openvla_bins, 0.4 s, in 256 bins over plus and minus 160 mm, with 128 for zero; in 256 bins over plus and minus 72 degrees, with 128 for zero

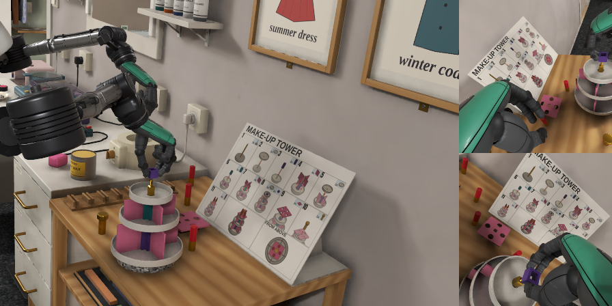R -175 39 1270, -11 94 32, 82 -10 56, 16, tips 14 31 124, 24 62 125, 7 63 125, -10 43 56, -22 42 51. L -246 -106 1475, -16 99 3, -97 -16 15, 13, tips 15 -33 124, 24 -61 125, 6 -61 125, -10 -41 66, -22 -39 60. Base. Camera 1432, 11 -94 -32

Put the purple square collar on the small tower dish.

127 136 131 128 132 128 2 129 129 128 128 128 128 128 128 128 128 128 128 128 128 128 128 128 128 128 128 128 35 128 128 128 128 128 128 128 128 128 128 128 128 128 128 128 128 128 128
